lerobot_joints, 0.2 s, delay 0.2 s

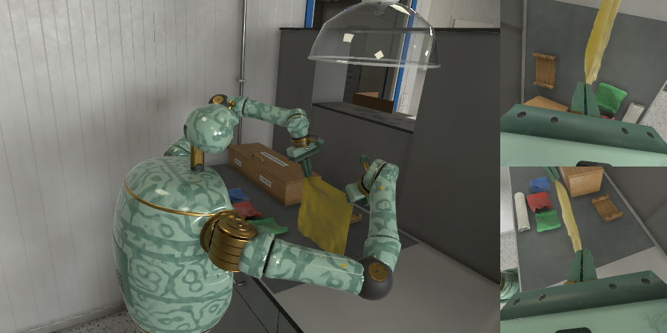R joints 85 43 -48 98 -111 95 -60, 548 -138 1172, 27 67 -69, 96 -20 19, 2. L joints 143 20 -124 87 -77 78 -59, 552 95 1177, 28 -11 -95, -96 -3 -28, 2. Torso joints 316. Base. Camera -259 -858 1644, 48 81 -34, 87 -49 5
{"right_j1.pos": 84.6, "right_j2.pos": 43.3, "right_j3.pos": -47.7, "right_j4.pos": 97.6, "right_j5.pos": -110.8, "right_j6.pos": 94.7, "right_j7.pos": -59.7, "right_grip.pos": 2, "left_j1.pos": 143.5, "left_j2.pos": 19.9, "left_j3.pos": -124.0, "left_j4.pos": 86.6, "left_j5.pos": -77.5, "left_j6.pos": 78.0, "left_j7.pos": -58.9, "left_grip.pos": 2, "t1.pos": 315.9, "forward.pos": 0.0, "left.pos": 0.0, "turn_left.pos": 0.0}

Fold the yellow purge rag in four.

{"right_j1.pos": 84.6, "right_j2.pos": 43.3, "right_j3.pos": -47.7, "right_j4.pos": 97.6, "right_j5.pos": -110.8, "right_j6.pos": 94.7, "right_j7.pos": -59.7, "right_grip.pos": 3, "left_j1.pos": 143.5, "left_j2.pos": 19.9, "left_j3.pos": -124.0, "left_j4.pos": 86.7, "left_j5.pos": -77.5, "left_j6.pos": 77.9, "left_j7.pos": -58.9, "left_grip.pos": 0, "t1.pos": 315.9, "forward.pos": 0.0, "left.pos": -0.2, "turn_left.pos": 0.0}
